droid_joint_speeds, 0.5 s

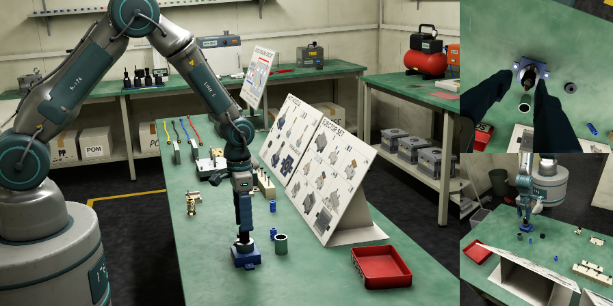R joints -16 39 111 0 30 9, 522 137 110, 0 0 -100, -13 99 0, 44. Torso joints 247. Base. Camera 475 -1077 684, 2 95 -30, 100 -4 -7

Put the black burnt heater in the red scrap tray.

[0.01, 0.06, 0.00, 0.00, -0.06, -0.01, 0.51, 0.000, 0.000, 0.000, 0.000]
